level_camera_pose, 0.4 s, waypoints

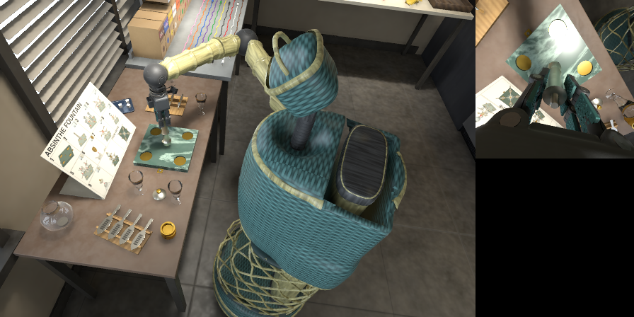R -256 914 913, 0 100 0, 45 0 -89, 29. Base. Camera 1869, 6 78 62, 100 -7 0
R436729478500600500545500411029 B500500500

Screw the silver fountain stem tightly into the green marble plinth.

R436731479499600500545500411000
